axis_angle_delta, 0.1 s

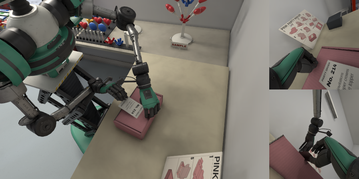R 365 -20 106, 86 -37 -35, 41 11 91, 17, tips 14 31 124, 21 62 125, 3 63 125, -12 63 121, -27 65 109. L 501 -67 87, 4 -16 -99, -61 78 -15, 0, tips 15 -47 123, 22 -53 126, 4 -51 124, -13 -49 121, -28 -53 109. Base. Camera 642 -407 773, -29 54 -79, 93 34 -11

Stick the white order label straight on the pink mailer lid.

right position: 0.1 0.0 -0.1; rotation: 0.04 1.00 0.06 0.1; gripper: 1.6; thumb: 0.0 0.1 0.1; index: 0.0 0.0 0.0; middle: 0.0 -0.1 0.0; ring: 0.0 0.0 0.0; little: 0.0 0.0 0.0
left position: 0.0 0.2 -0.9; rotation: 0.71 0.69 0.16 0.6; thumb: 0.2 -1.2 -0.6; index: -0.1 1.1 -0.4; middle: 0.0 0.3 -0.1; ring: 0.0 0.0 0.0; little: 0.0 0.0 0.0
base: 0.0 0.0 0.0
